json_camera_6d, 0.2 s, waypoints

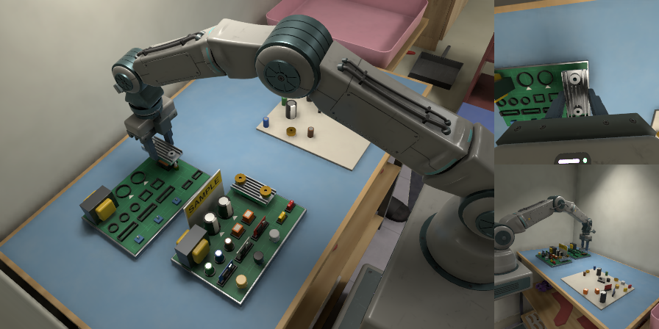R -205 -40 971, 7 65 76, 58 -64 50, 43. Base. Camera 774, -6 -65 -76
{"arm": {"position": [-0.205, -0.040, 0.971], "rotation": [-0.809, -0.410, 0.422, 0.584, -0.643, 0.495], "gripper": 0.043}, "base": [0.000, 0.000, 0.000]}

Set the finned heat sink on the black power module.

{"arm": {"position": [-0.204, -0.041, 0.972], "rotation": [-0.808, -0.410, 0.422, 0.585, -0.643, 0.495], "gripper": 0.033}, "base": [0.000, 0.000, 0.000]}
